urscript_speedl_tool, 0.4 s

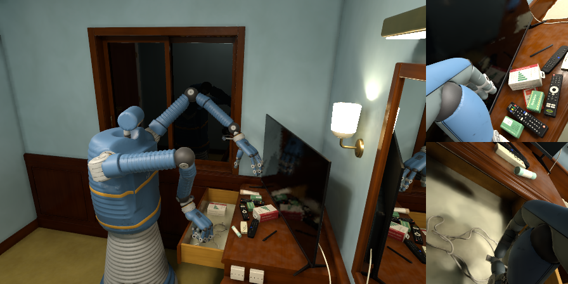R -56 1132 1432, -5 99 -9, 88 0 -48, 0, tips 29 57 176, 33 91 179, 11 72 101, -19 69 90. L 252 791 1795, 0 100 0, -76 0 65, 154, tips 26 17 196, 37 -167 198, 7 -168 200, -22 -169 194. Camera 1195, 0 31 95, 100 -1 0

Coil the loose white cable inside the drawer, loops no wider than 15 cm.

speedl(in_tool([-0.020, -0.004, -0.181, 0.06, 0.03, 0.51]), a=5) # right
rq_move(255) # right
set_thumb([0.000, 0.000, 0.000]) # right
set_index([0.000, 0.000, 0.000]) # right
set_middle([0.000, 0.000, 0.000]) # right
set_ring([0.000, 0.000, 0.000]) # right
speedl(in_tool([0.000, 0.000, 0.000, 0.00, 0.00, 0.00]), a=5) # left
rq_move(0) # left
set_thumb([0.000, 0.000, 0.000]) # left
set_index([0.000, 0.000, 0.000]) # left
set_middle([0.000, 0.000, 0.000]) # left
set_ring([0.000, 0.000, 0.000]) # left
